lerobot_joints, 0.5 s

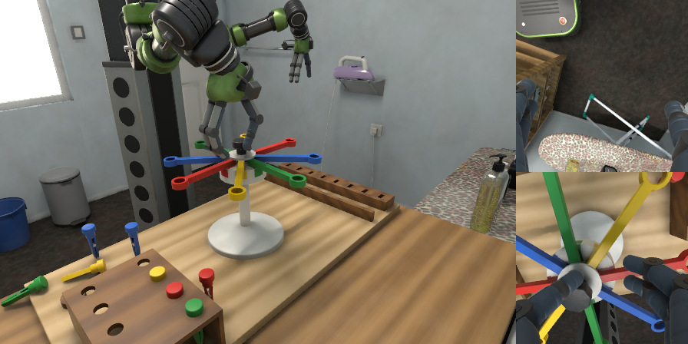R joints 42 0 106 42 -109 91, 400 -415 243, 1 0 -100, -51 -86 0, 41, tips 0 -28 145, 12 29 146, -12 30 147. L joints 21 -19 126 -33 -85 -125, 330 382 260, 0 0 -100, 17 99 0, 126, tips 0 75 145, 12 -74 147, -12 -74 147. Torso joints 842. Base. Camera 655 -944 449, -34 85 -41, 93 36 -3
{"right_j1.pos": 42.3, "right_j2.pos": 0.3, "right_j3.pos": 105.7, "right_j4.pos": 42.3, "right_j5.pos": -109.4, "right_j6.pos": 91.4, "right_grip.pos": 32, "right_thumb_x.pos": 0.0, "right_thumb_y.pos": -28.1, "right_thumb_z.pos": 144.7, "right_index_x.pos": 11.5, "right_index_y.pos": 29.5, "right_index_z.pos": 146.2, "right_middle_x.pos": -11.5, "right_middle_y.pos": 29.7, "right_middle_z.pos": 146.7, "left_j1.pos": 21.4, "left_j2.pos": -18.8, "left_j3.pos": 126.4, "left_j4.pos": -33.4, "left_j5.pos": -85.1, "left_j6.pos": -124.8, "left_grip.pos": 100, "left_thumb_x.pos": 0.0, "left_thumb_y.pos": 75.2, "left_thumb_z.pos": 145.4, "left_index_x.pos": 11.5, "left_index_y.pos": -74.1, "left_index_z.pos": 146.5, "left_middle_x.pos": -11.5, "left_middle_y.pos": -74.1, "left_middle_z.pos": 146.5, "t1.pos": 841.6, "forward.pos": 0.0, "left.pos": 0.0, "turn_left.pos": 0.0}

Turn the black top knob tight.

{"right_j1.pos": 46.3, "right_j2.pos": -3.8, "right_j3.pos": 110.0, "right_j4.pos": 42.3, "right_j5.pos": -112.5, "right_j6.pos": 88.5, "right_grip.pos": 33, "right_thumb_x.pos": 0.0, "right_thumb_y.pos": -29.5, "right_thumb_z.pos": 145.2, "right_index_x.pos": 11.5, "right_index_y.pos": 29.6, "right_index_z.pos": 146.1, "right_middle_x.pos": -11.5, "right_middle_y.pos": 29.4, "right_middle_z.pos": 146.6, "left_j1.pos": 21.5, "left_j2.pos": -18.8, "left_j3.pos": 126.3, "left_j4.pos": -33.3, "left_j5.pos": -85.0, "left_j6.pos": -124.8, "left_grip.pos": 100, "left_thumb_x.pos": 0.0, "left_thumb_y.pos": 75.2, "left_thumb_z.pos": 145.4, "left_index_x.pos": 11.5, "left_index_y.pos": -74.1, "left_index_z.pos": 146.5, "left_middle_x.pos": -11.5, "left_middle_y.pos": -74.1, "left_middle_z.pos": 146.5, "t1.pos": 841.6, "forward.pos": 0.0, "left.pos": 0.0, "turn_left.pos": 0.0}
